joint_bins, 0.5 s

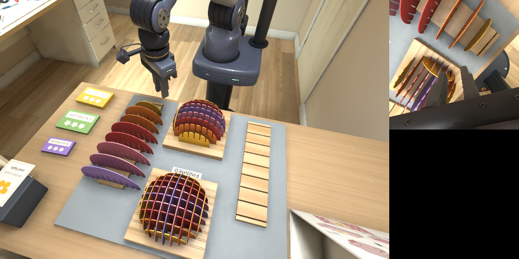R joints 18 26 97 1 57 18, 439 -124 1005, 1 1 -100, -60 -80 -1, 24. Torso joints 542. Base. Camera 879 85 1441, -59 -14 -80, -25 97 2

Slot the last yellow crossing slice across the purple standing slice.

157 143 126 128 116 230 56 128 128 128 128
